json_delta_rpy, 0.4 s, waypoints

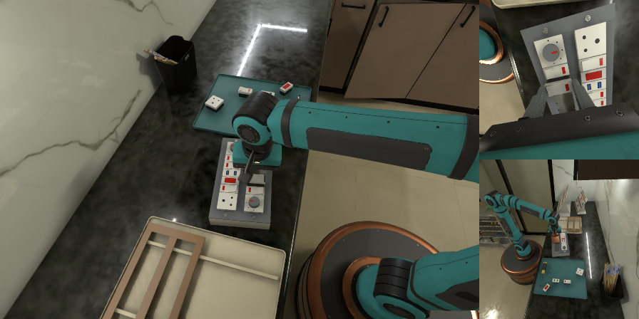R 507 -203 89, -1 0 -100, 100 -5 -1, 49. Base. Camera 513 157 692, 6 -57 -82, -100 -6 -3

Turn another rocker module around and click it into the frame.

{"arm": {"position": {"x": 0.0, "y": 0.1, "z": -12.8}, "grip": 0.35}, "base": {"forward": -0.1, "left": -0.1, "turn_left": 0.0}}
